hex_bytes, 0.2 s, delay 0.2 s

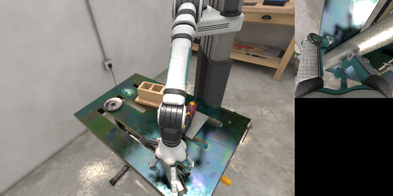R 20 574 270, -4 99 -9, 95 7 31, 82, tips 0 -49 146, -20 6 93, 28 39 146, -29 39 146, -114 -38 127. Camera 598, -7 65 76, 99 11 0

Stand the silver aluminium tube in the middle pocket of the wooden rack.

8008008008008008007B5800800800800800800800800800800800800800800800
